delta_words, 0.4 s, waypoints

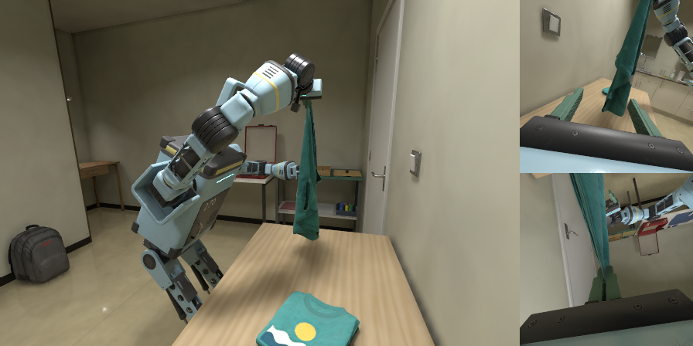R 182 -61 939, 30 43 85, -94 2 33, 3. L 252 287 1193, 4 0 -100, -100 0 -4, 80. Base. Camera 1346, 0 20 98, 100 2 0

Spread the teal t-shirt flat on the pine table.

R left 3 tipnear 2 ccw 2 tipright 3 close 2 L right 0 B500500500
